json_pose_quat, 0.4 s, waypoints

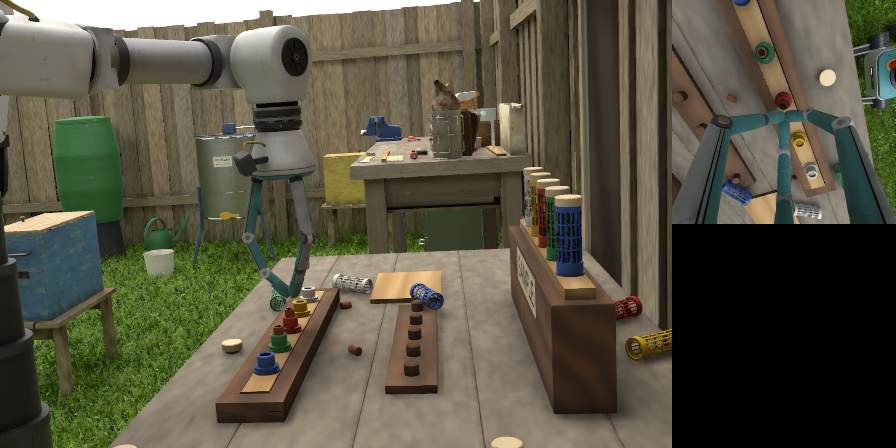R 565 -141 880, 0 0 -100, -69 72 0, 0, tips 0 -5 200, 4 3 200, -6 3 200. Base. Camera 844 -1109 1119, -21 96 -16, 98 20 -7
{"arm": {"position": [0.565, -0.141, 0.880], "rotation": [0.000, 0.372, -0.928, -0.001], "gripper": 0.000, "thumb": [0.000, -0.005, 0.200], "index": [0.004, 0.003, 0.200], "middle": [-0.006, 0.003, 0.200]}, "base": [0.000, 0.000, 0.000]}

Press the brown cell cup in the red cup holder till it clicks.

{"arm": {"position": [0.563, -0.150, 0.869], "rotation": [-0.001, 0.375, -0.927, 0.001], "thumb": [0.000, 0.001, 0.198], "index": [-0.003, -0.001, 0.197], "middle": [0.000, 0.000, 0.197]}}
